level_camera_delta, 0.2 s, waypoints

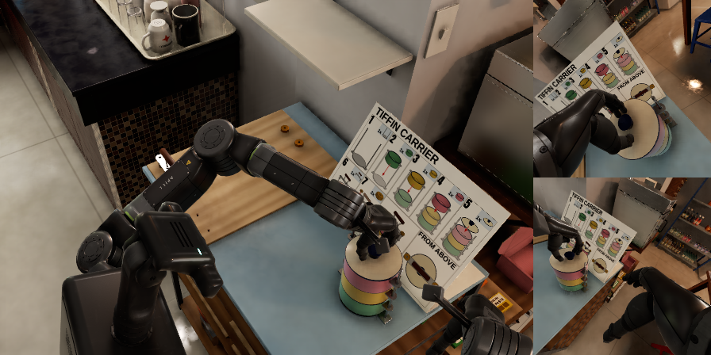R 320 832 433, -22 96 20, 66 0 75, 96, tips 15 -12 123, 21 106 124, 4 106 125, -13 107 122, -28 104 102. L 234 911 655, 2 100 -2, -84 1 -55, 41, tips 15 -19 124, 24 -76 126, 6 -75 125, -10 -42 59, -22 -40 54. Base. Camera 1088, 1 73 69, 100 -1 0

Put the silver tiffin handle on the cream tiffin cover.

R500500500500500500500 L500500500500500500504t500501500i500499500m500497500r500502505l501501505 B500500500
